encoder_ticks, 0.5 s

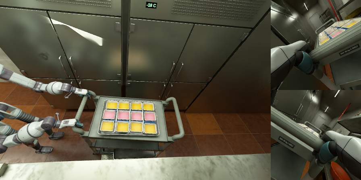R joints 20 8 -11 107 -7 -51 19, 751 -167 33, 49 -1 -87, 87 -4 49, 0, tips 16 56 147, 30 59 153, 6 79 150. L joints 30 16 -20 102 -4 -62 25, 780 164 39, 37 6 -93, -93 -1 -37, 0, tips 21 -51 150, 30 -62 154, 5 -54 150. Torso joints 558. Base. Camera 1123 -648 1108, 14 64 -75, 99 -11 9
2276,2143,1928,3261,1963,1466,2263,0,16,56,147,30,59,153,6,79,150,2385,2225,1824,3206,2005,1342,2336,0,21,-51,150,30,-62,154,5,-54,150,558,0,0,2048

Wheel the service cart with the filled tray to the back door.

2285,2155,1925,3255,1990,1453,2252,0,27,88,133,28,33,140,6,80,150,2379,2225,1823,3209,2003,1346,2338,0,27,-84,133,29,-35,140,7,-50,147,559,137,-8,2048
